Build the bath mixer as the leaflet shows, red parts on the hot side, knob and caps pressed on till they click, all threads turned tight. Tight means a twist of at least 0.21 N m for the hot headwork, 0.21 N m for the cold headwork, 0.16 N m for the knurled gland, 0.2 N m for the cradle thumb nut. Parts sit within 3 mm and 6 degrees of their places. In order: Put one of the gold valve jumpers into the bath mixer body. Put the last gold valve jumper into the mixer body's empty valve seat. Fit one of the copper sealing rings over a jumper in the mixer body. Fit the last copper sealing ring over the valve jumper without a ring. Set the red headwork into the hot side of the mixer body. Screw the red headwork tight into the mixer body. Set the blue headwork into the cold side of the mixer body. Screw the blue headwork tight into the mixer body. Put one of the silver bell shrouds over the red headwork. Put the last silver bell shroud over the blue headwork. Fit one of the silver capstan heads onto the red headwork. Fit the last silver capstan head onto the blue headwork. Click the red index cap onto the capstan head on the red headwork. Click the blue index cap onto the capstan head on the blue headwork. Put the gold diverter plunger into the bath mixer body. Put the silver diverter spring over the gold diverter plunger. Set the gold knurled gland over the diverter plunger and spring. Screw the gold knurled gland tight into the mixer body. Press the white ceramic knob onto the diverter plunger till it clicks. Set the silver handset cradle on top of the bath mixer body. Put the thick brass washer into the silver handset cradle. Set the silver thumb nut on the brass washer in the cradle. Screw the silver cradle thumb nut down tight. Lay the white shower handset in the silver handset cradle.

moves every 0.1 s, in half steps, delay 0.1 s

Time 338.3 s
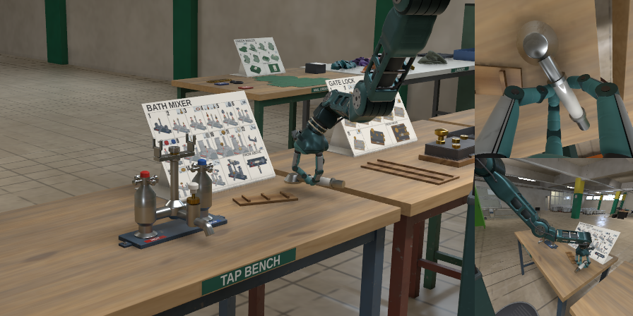C513 R558636760505600507600495497012t500493646i527516652m496503650e587564692

R476482493508462493500i464480479
R473484490508462493500i464480479m530482472
R471484489508462493500i464480479m530482472
R468486486506462494500i464480478
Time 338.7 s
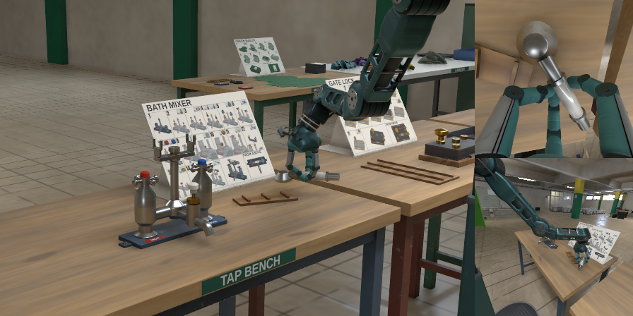C513 R553633759508599515596489524012t500493646i527516652m496503650e584564692

R468484488506462492500i464480478
R466486487506462492500i464480478
R463486485508462493500i464480478
R462488484508462493500i464480478
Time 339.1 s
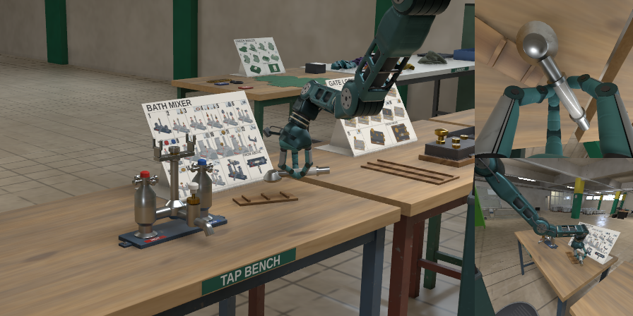C513 R546630756508597521585482549012t500493646i527516652m496503650e579563691

R464488483506462494500i464480478m530482471
R465488485506462494500i464480478m530482471
R465488485506462494500i464480478m530482471
R464488483506462494500i464480479m530482472
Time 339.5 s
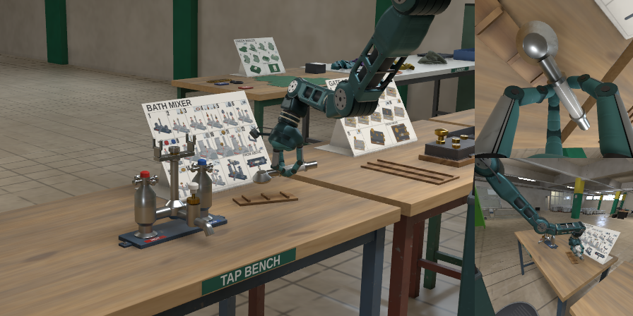C513 R538628753506596529567475569012t500493646i527516652m496503650e575563689

R464488483506464494500i464481479m530482472
R464490481506462494500i464481479m530482472
R464490481506462492500i464481479m530482472
R464490483506462494500i464481479m530482472
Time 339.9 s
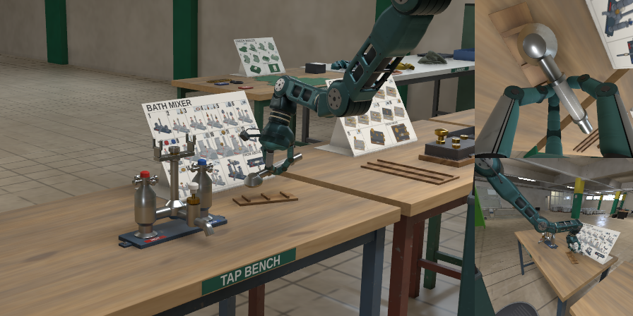C513 R531626749502594534544469584012t500493646i527516652m496502650e571563688

R465490485506462494500i464481478
R466490482506462494500i464481478
R464488483508462493500i464481478m530482471
R465488485506462494500i464481478m530482471
